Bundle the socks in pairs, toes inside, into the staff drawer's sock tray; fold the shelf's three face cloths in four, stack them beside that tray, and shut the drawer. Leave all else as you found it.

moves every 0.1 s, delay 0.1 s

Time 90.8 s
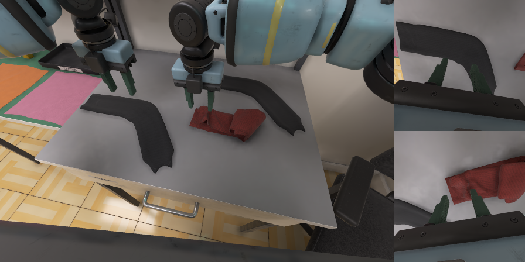C555 R503588327507600498596493475045e566525289 L451578334500600500597500476048e391533286 E505555

hold
R500501500500500500497
R499504500
R498509501
R497514502499500499497e492504501
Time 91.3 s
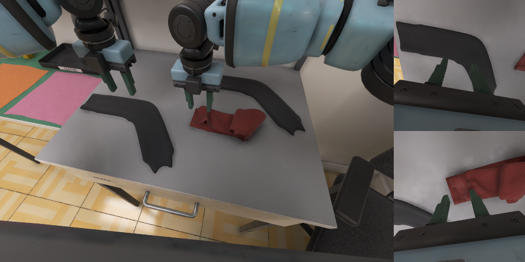C555 R503589327507600498597493475042e566525289 L451578334500600500597500476048e391533286 E505555

R497517502499500498495
R497516501500500498500
R498513501
R499506501
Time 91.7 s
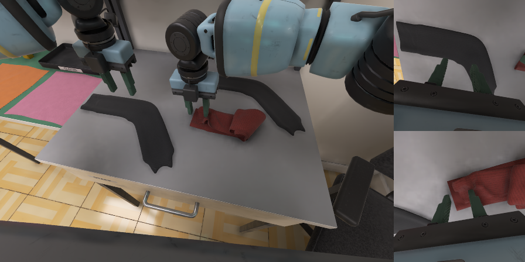C555 R501596327509600497596490475037e562528289 L451578334500600500597500476048e391533286 E505555

hold
R500500500
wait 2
R500502500
R500503500
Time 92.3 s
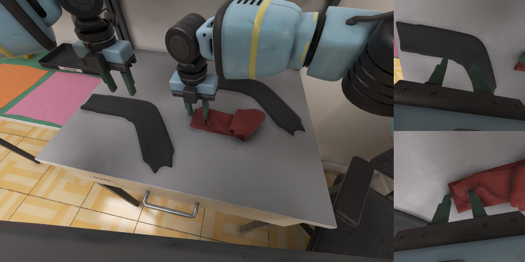C555 R501597328509600497596491475037e562529289 L451578334500600500597500476048e391533286 E505555

R501504500
R501503500
R500503500
R500503499500500499493
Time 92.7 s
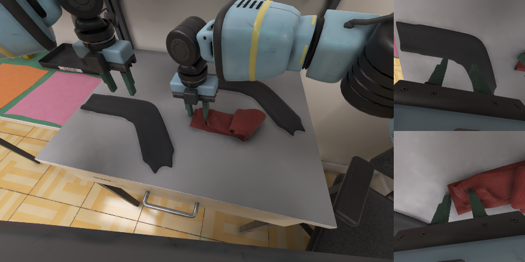C555 R501598328509600497596491475037e562530290 L451578334500600500597500476048e391533286 E505555

R501503499
R502502499500500500491
R503502499
R502502499500500501490
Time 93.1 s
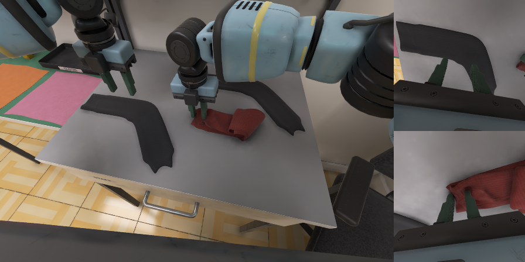C555 R502599327510599498596490475022e562530290 L451578334500600500597500476048e391533286 E505555

R503503499500500500490
R502503500500500500493
R503503500
R503503499
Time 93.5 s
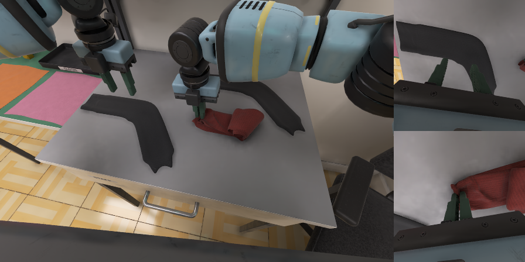C555 R503599327510599498596490475004e563530290 L451578334500600500597500476048e391533286 E505555

R503503499
R503503499
hold
R502503500
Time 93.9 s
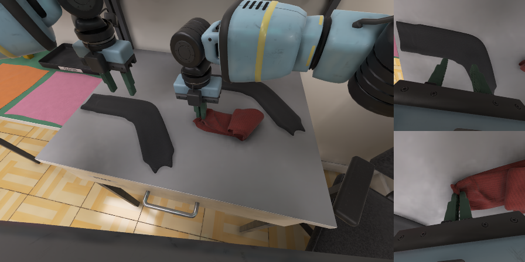C555 R504599327510599498596490475004e564530290 L451578334500600500597500476048e391533286 E505555

hold
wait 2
R503499500500500502500
R504495499500500504500
R506490499501500505500
